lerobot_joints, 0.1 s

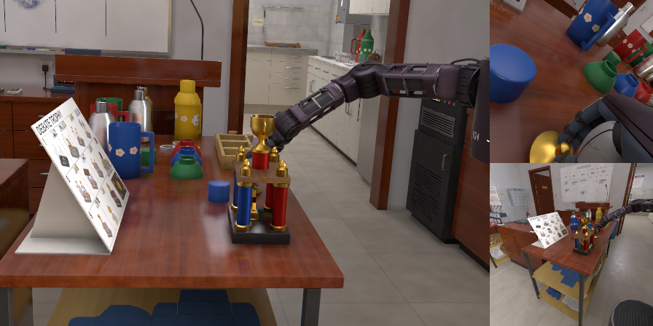R joints 89 56 -120 76 54 -48 85, 573 -412 798, 0 0 -100, 76 -65 0, 9, tips 13 26 105, 20 48 106, 5 47 105, -8 35 50, -18 34 45. Torso joints 611. Base. Camera 772 1209 1245, -10 -97 -23, -99 10 5
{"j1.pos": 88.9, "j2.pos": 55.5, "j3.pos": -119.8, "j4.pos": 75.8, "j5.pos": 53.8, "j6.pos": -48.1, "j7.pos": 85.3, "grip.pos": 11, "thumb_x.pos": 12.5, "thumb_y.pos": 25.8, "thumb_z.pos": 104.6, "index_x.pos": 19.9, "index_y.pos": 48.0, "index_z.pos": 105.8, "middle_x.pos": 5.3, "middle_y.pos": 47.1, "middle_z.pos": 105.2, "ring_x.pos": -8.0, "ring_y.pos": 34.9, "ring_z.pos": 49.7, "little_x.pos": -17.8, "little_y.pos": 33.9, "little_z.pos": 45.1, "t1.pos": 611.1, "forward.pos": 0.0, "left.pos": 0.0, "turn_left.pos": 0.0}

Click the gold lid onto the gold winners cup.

{"j1.pos": 90.0, "j2.pos": 56.2, "j3.pos": -119.5, "j4.pos": 76.7, "j5.pos": 54.3, "j6.pos": -49.2, "j7.pos": 84.4, "grip.pos": 0, "thumb_x.pos": 13.6, "thumb_y.pos": 32.1, "thumb_z.pos": 103.1, "index_x.pos": 19.0, "index_y.pos": 43.1, "index_z.pos": 103.9, "middle_x.pos": 5.2, "middle_y.pos": 44.9, "middle_z.pos": 104.2, "ring_x.pos": -8.0, "ring_y.pos": 35.3, "ring_z.pos": 49.3, "little_x.pos": -17.6, "little_y.pos": 34.0, "little_z.pos": 45.1, "t1.pos": 611.2, "forward.pos": 0.0, "left.pos": 0.0, "turn_left.pos": 0.0}
